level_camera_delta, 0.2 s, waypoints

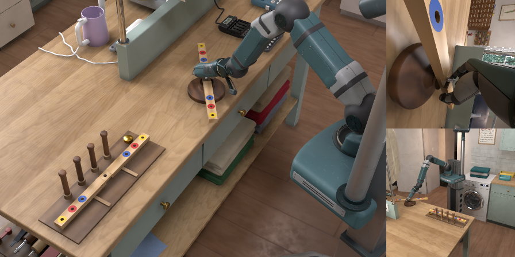R 54 1295 1587, 6 67 74, -100 0 8, 24, tips 15 20 125, 15 74 126, 7 44 75. Camera 1358, 0 71 71, 100 -1 0

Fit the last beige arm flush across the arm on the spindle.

R498483492500499500501t500500500i500500500m500500500
